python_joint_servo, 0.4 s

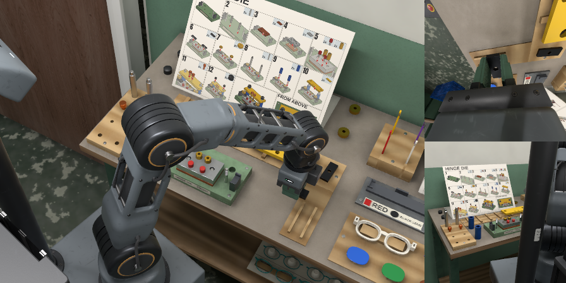R joints 24 9 114 0 57 54, 414 -156 85, 0 -1 -100, 98 22 0, 21. Torso joints 360. Base. Camera -248 -487 1152, 47 41 -78, 67 -74 1
arm.servo_j([0.412, 0.158, 1.993, -0.007, 0.988, 0.941])
arm.gripper.move(0.021)
torso.move(0.360)
base.move(0.000, 0.000, 0.000)

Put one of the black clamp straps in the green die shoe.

arm.servo_j([0.239, -0.039, 2.126, -0.004, 1.056, 1.113])
arm.gripper.move(0.000)
